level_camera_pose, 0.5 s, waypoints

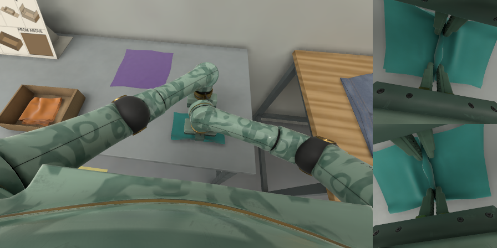R 51 604 259, 1 99 15, 100 0 -10, 7. L 58 603 338, -2 97 -25, -99 1 11, 9. Base. Head 7 63. Camera 1400, 0 89 45, 100 0 0
R513651315501599515600500490007 L514651335498597475401501511009 B500500500 E500500

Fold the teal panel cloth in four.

R513651315502599514600500490004 L514651335498597475401500511006
